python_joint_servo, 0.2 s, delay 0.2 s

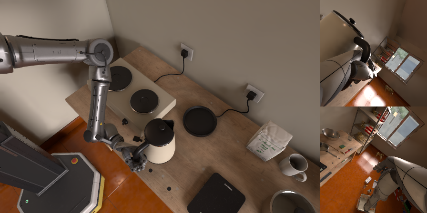R joints 113 34 -71 68 -100 87 -122, 673 56 1481, 0 0 -100, 100 0 0, 104, tips 9 -10 133, 25 112 135, 7 113 135, -11 113 131. L joints 10 66 -68 108 106 67 27, 515 391 978, 82 -56 -14, -57 -78 -24, 0, tips 24 -68 105, 25 -67 118, 6 -43 70, -10 -37 62. Torso joints 927. Camera 723 327 1790, -37 37 -85, 73 69 -1
right.servo_j([1.973, 0.593, -1.239, 1.186, -1.745, 1.525, -2.122])
right.gripper.move(0.104)
right.move_thumb(0.009, -0.010, 0.133)
right.move_index(0.025, 0.112, 0.135)
right.move_middle(0.007, 0.113, 0.135)
right.move_ring(-0.011, 0.113, 0.131)
left.servo_j([0.170, 1.146, -1.186, 1.884, 1.851, 1.170, 0.467])
left.gripper.move(0.000)
left.move_thumb(0.024, -0.068, 0.105)
left.move_index(0.025, -0.067, 0.118)
left.move_middle(0.006, -0.043, 0.070)
left.move_ring(-0.010, -0.037, 0.062)
torso.move(0.927)

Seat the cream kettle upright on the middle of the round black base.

right.servo_j([1.972, 0.598, -1.238, 1.194, -1.744, 1.525, -2.119])
left.servo_j([0.201, 1.178, -1.116, 1.793, 2.011, 1.171, 0.430])
left.move_thumb(0.024, -0.070, 0.108)
left.move_index(0.023, -0.051, 0.059)
left.move_middle(0.006, -0.045, 0.067)
left.move_ring(-0.012, -0.045, 0.061)
